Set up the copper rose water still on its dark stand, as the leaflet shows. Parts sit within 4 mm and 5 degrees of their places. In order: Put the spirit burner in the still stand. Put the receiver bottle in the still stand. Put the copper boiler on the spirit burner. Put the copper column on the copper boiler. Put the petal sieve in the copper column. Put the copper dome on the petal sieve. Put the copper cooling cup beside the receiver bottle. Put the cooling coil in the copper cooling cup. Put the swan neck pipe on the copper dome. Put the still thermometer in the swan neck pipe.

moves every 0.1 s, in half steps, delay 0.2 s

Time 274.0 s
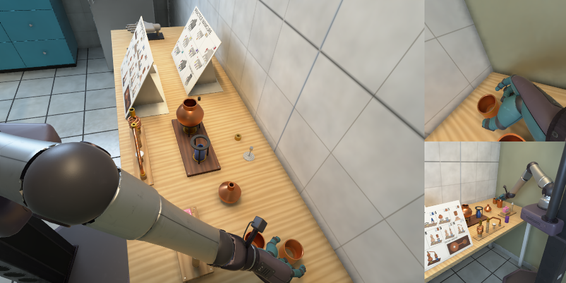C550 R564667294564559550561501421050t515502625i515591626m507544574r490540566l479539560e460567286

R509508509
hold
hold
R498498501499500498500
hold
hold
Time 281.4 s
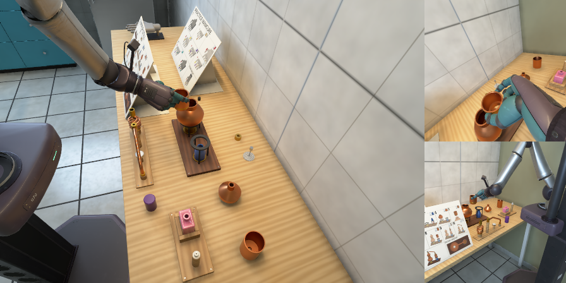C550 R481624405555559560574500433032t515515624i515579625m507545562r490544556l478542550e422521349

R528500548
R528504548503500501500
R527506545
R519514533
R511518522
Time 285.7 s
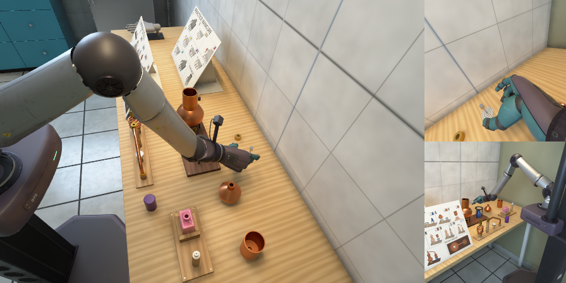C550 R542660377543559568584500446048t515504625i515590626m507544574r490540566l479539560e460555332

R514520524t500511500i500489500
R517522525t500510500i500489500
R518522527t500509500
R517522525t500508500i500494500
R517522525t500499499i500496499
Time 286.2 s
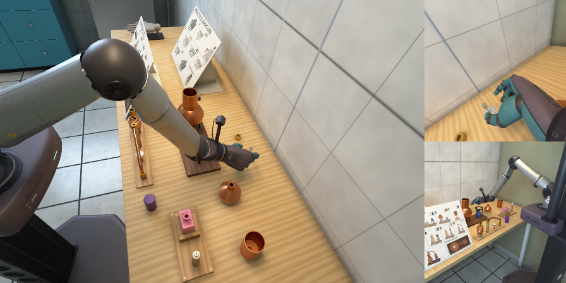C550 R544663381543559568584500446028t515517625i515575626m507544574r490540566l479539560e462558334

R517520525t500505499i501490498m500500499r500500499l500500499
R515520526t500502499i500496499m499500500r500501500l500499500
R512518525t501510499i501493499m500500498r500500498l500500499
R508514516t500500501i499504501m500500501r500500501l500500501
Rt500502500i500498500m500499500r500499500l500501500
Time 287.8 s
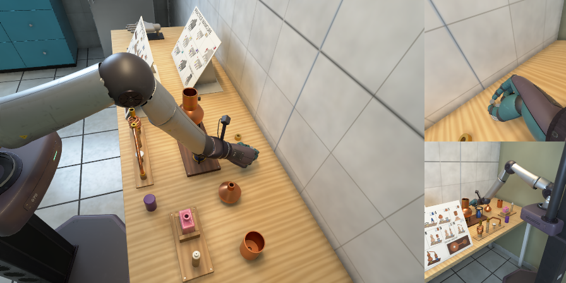C550 R549669388544559568584500446004t515534625i515561626m506544574r490540566l478539560e463567340

Rt500505498i500495498m500500499l500500499
Rt500509496i501491496m500500497r500500497l501500497
R497494499t501512496i502489496
R491474500501500502500m500500497r500500497l501501497e489476510
R479448503499500503500m500500497r500500497l501500497e478448513
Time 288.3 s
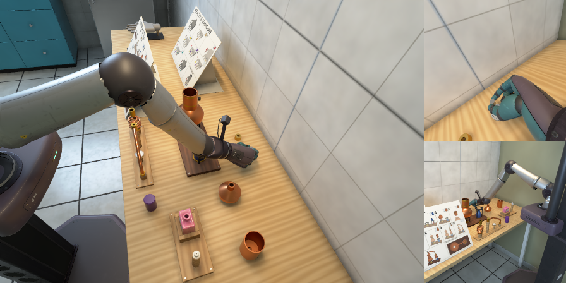C550 R549669388544559568584500446001t515535624i516559625m507544572r490540564l479539558e463567340

R453420510496500504500m500500497r500500497l500500498e459414520
R427404516491500504500m500500497r500500497l500500498
R408394521488500508500
R398390524487500509500m500500497r500501497l500501498
R395388523487500509500
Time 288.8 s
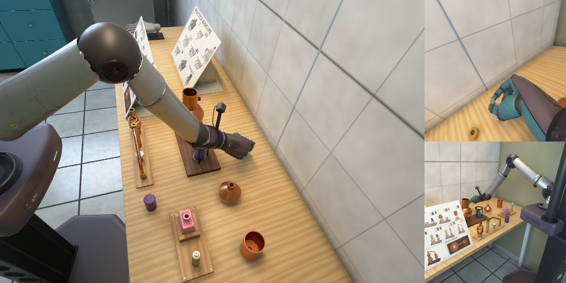C550 R541657390542561567584500446001t515536624i516559625m507544568r490540560l479539554e458556343

R393388524487500509500m500500497l500501498
R393388524487500509500m500500497r499501499
R394388525487500509500
R393388526487500509500
R393388526487500509500t502510497m500501499r500501499l500501499
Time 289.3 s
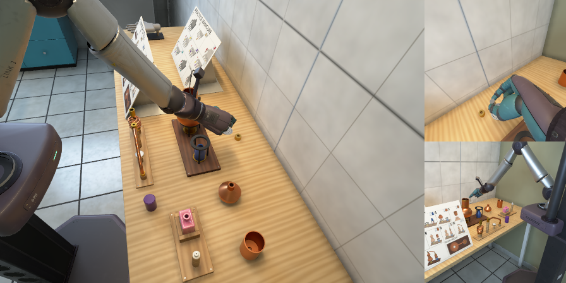C550 R521636395539570560584500446001t515536624i516559625m507544563r490541557l478541552e437532349

R393390531487500509500
R393394535487500509500
R393408546486498512500
R398426555486498512500
R422462559486498512500
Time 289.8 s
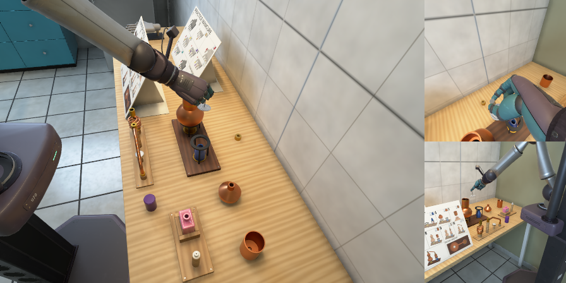C550 R500615400535577554584499446002t516536624i516559625m507545562r490542556l478542551e410516350

R451492553489498510500
R476508537
hold
hold
hold
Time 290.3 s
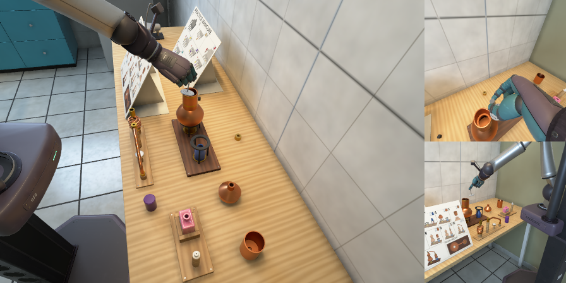C550 R488609410530583548584500446002t516536624i516559625m507545562r490542556l478542551e403512346

hold
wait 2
R503502519498500501500
R507504537496500502500
R510508555494500501500
R510510557494500501500
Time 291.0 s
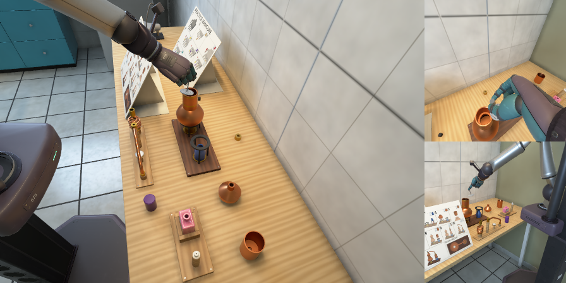C550 R488610412529583547585501447002t516536624i516559625m507545562r490542556l478542551e404513347

R508518547
R505526529
R503532514
R500532504
R497530499502500499500
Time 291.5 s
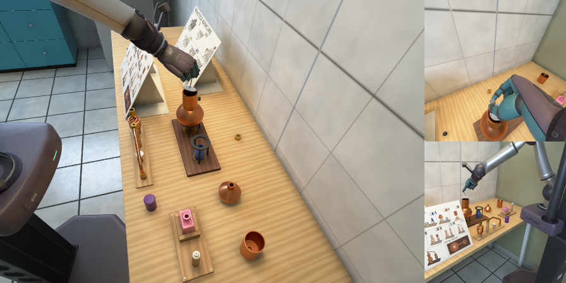C550 R490614421529585545585499447002t516536624i516559625m507545562r490542556l478542551e408517354

R496528496505500497500
R495526489512500492500
R493526486520500486500
R488526481529500481500
R485530478534500479500
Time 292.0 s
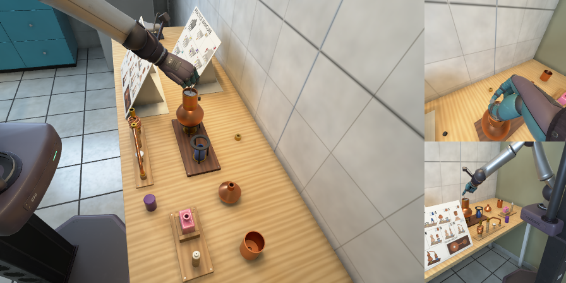C550 R490620421531582548585499447002t516536624i516559625m507545562r490542556l478542551e409520358

R482530478534500479500e478516537
R484530481530500480500e494520534
R488526488524500486500e504518527
R492522493
R496516496
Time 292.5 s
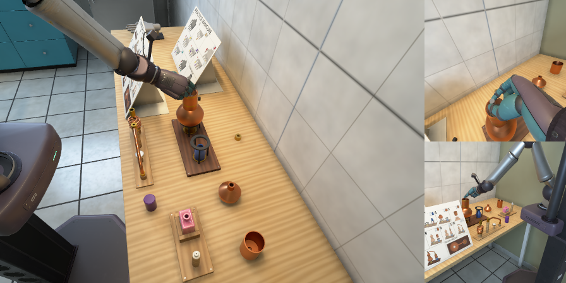C550 R488625418541566563584499446002t516536624i516559625m507545562r490542556l478542551e405522364

R496506497504500498500
hold
hold
hold
R498498496t501508498i501492498r500501500
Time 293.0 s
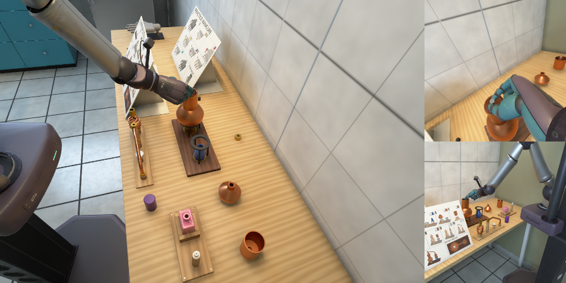C550 R488628418543562566584499446002t516536624i516559625m507545562r490542556l478542551e406524366

R496494493t500503499i500497499
R488482479t500499500i500501500r500499500
R479468461t500497500i500503500r500499500
R469454433t500495500i500505500
R470452408500502500500t500493500i500506500m500499505r500499504l500498504
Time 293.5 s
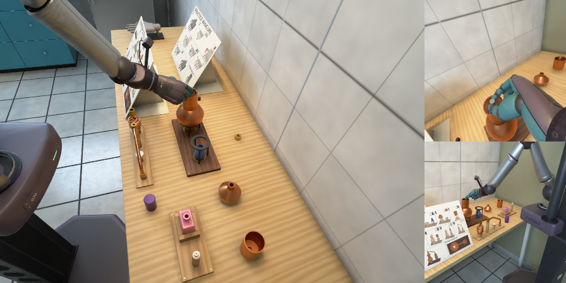C550 R487626417543562566584499446004t516534624i516560625m507545562r490542556l478542551e406523366

R492478388500504500500i499504500m500499504l500499503
R518512379500506500500m500499508r500499507l501498506
R542540377501508502500m499500505l501500503
R552556379499508503500m499501504r500500504l500500503
R554560379499508503500m500500502r500500502l500500502
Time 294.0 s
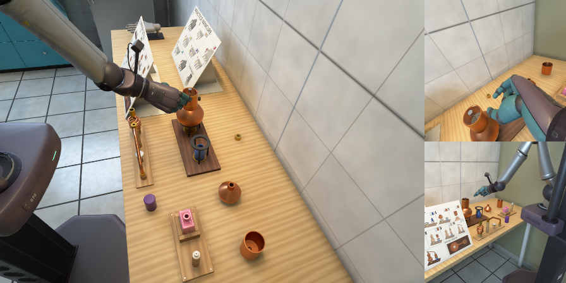C550 R486622398544562565583499444013t516527624i515566625m507544569r490540562l478540556e404516354

R557562380498508501500m500500502r500500502l500499503
R557562380500508500500m500500502l500500501e589540491
R557564380500508500500m500500502l501500501e594546487
R557562380501508502500e595548480
R557562380499510503500e595550471
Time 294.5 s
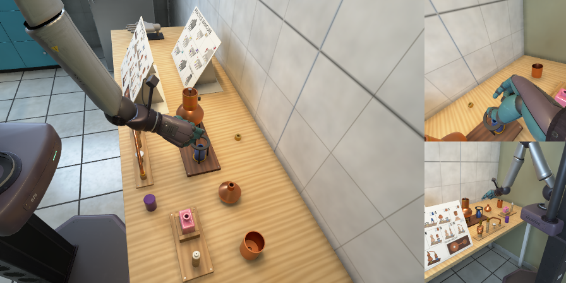C550 R497634374547563562580500440014t516527624i515566625m506544573r490540566l478539559e419521352

R556562379499510503500m500500501e593554463
R555562381e591558457
R554560384500508500500e584560454
R552556389500508500500
R542548408
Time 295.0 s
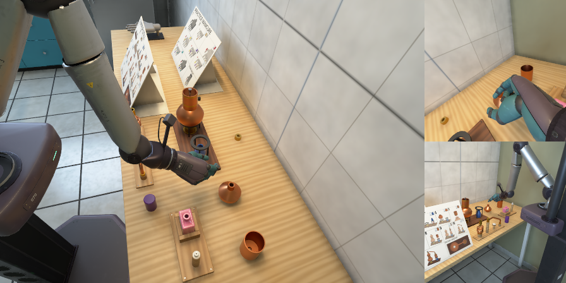C550 R510647351549564559577500436013t516527624i515566625m507544574r490540566l479539559e438531347

R532536429498506501500
R519522457
hold
R502502490
hold
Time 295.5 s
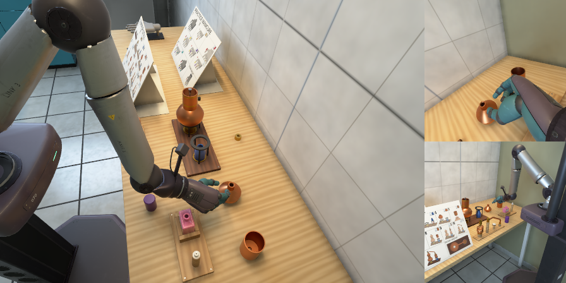C550 R517655336551564557574500433013t516527624i515566625m507544574r490540566l479539559e450540339

hold
hold
R511512513t499492500i500508500
R524526526
R537540538t500494500
R540546540
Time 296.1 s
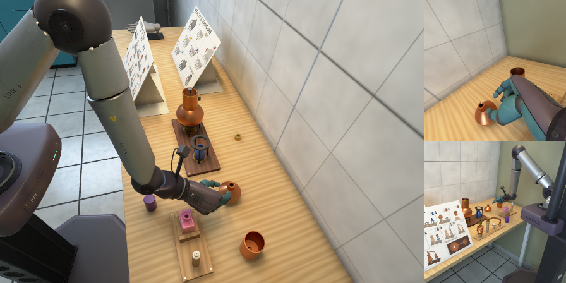C550 R518656336552564557574500432019t515523624i515571625m507544574r490540566l479539559e450541339

R534542537
R527534531
R516520519
hold
hold
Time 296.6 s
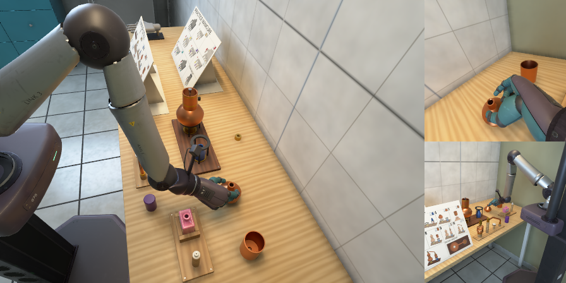C550 R525665344552564557574500433025t515519624i515574625m507544574r490540566l479539559e454549343

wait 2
Rt500506500i500495500
hold
Rt500505500i500495500
Rt500505500i500495500
Rt500504500i500495500
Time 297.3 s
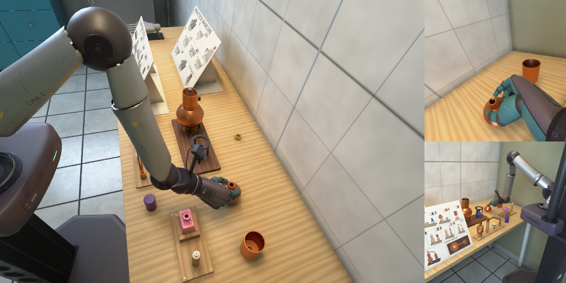C550 R526665344552564557574500432019t515523624i515571625m507544574r490540566l479539559e455551344

Rt500504500i500495500
Rt500504500i500495500
Rt499504500i500495500
Rt500505500i500499500
Rt500505498i501494498m500500499
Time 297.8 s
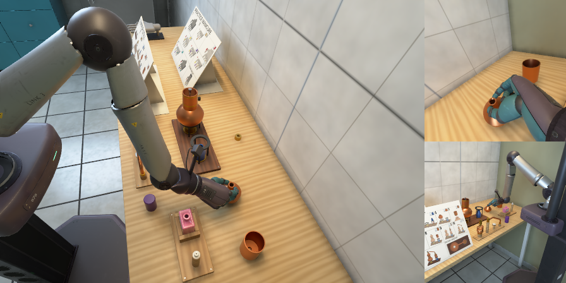C550 R526665344552564557574500432010t515529625i515564626m507544574r490540566l479539559e455551344

Rt501512496i502487496m500500497r500500497l500500498
Rt502516494i503482494
R495486503m500500497r500500497l500500497
R490464507t502517494m500500497r500500497e479470508
R475440521500500500500t502517495m500500497r500500497l501501498e459446516
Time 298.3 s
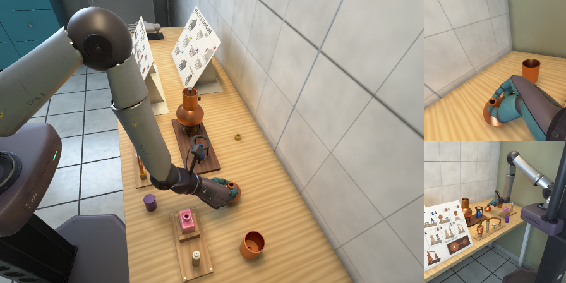C550 R526665344552564557574500432007t515531624i515562625m507544572r490540563l479539558e455551344

R456420542499500503500m500500497r500500497l501501498e434424528
R437410558497500504500
R427404569496500504500m500500497r500500497l500500498
R422402572496500504500
R423402574496500504500m500500497r500501498l500500498
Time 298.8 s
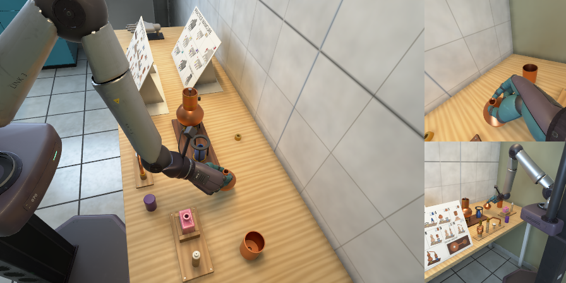C550 R519653351551566556574500432007t515532624i516562625m507544567r490540560l479540554e446540348

R421402575496500504500
R421402575496500504500m500501498r499501499l500501498
R421402575496498504500
R422402577496498504500m500501499r499501499
R423402578496500504500e352452498
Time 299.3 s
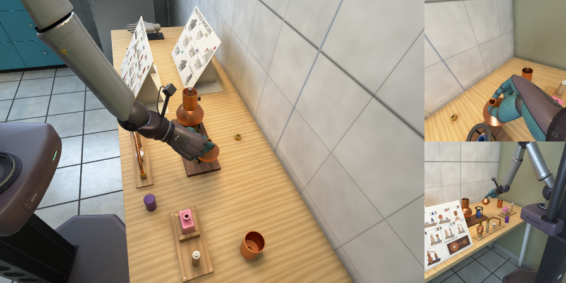C550 R504633366549569553573500432007t515532624i516562625m507545564r490541557l479541551e421523353

R425404582496500504500
R428406589
R434410597498498505500
R446422603496500506500
R460436609495500507500
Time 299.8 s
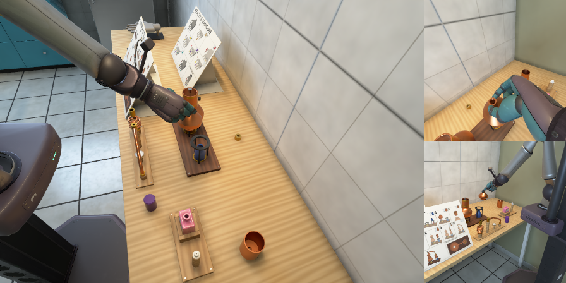C550 R489614382548572551574499432007t515532624i516562625m507545563r490542556l478541551e393512352

R475456604495500507500
R490474588
R498488559
R501494533
hold
